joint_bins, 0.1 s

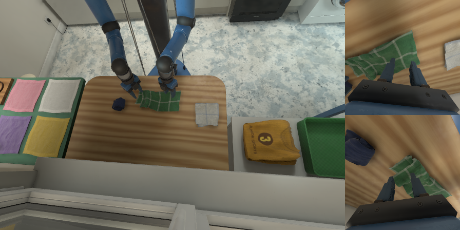R joints -24 -3 107 0 -95 -31, 418 -66 218, 14 6 -99, -81 58 -8, 43. L joints -15 -6 112 -2 -97 -17, 416 134 223, 15 -1 -99, 52 85 7, 40. Torso joints 718. Base. Camera 812 276 1028, -31 -14 -94, -8 99 -12

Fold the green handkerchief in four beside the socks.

131 131 126 131 126 133 118 129 131 125 131 127 137 117 128 128 128 128
